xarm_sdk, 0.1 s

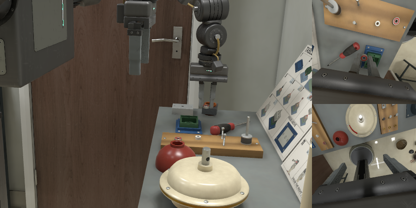R 363 -135 294, 0 0 -100, 0 -100 0, 110. L 514 269 102, 0 0 -100, -100 -3 0, 21. Base. Camera 475 -918 444, -9 95 -29, 99 11 4
right.set_servo_cartesian([362.9, -134.6, 293.7, -179.9, 0.1, 0.0])
right.set_gripper_position(850)
left.set_servo_cartesian([514.3, 269.0, 102.0, -179.8, 0.1, -88.3])
left.set_gripper_position(158)
base.move(0.0, 0.0, 0.0)

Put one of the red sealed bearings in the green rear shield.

right.set_servo_cartesian([362.7, -134.1, 293.8, -180.0, 0.0, 0.0])
left.set_servo_cartesian([478.8, 300.1, 73.0, -180.0, 0.1, -88.3])
left.set_gripper_position(3)
